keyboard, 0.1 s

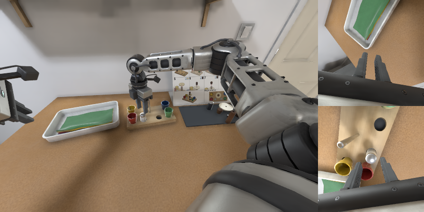R -82 326 403, 0 100 0, 69 0 -73, 42. L -389 211 228, -29 87 41, 50 50 -70, 18. Base. Head -35 38. Camera 433, 0 61 79, 100 0 0

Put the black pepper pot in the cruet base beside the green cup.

R> d5 r1 s1 e1
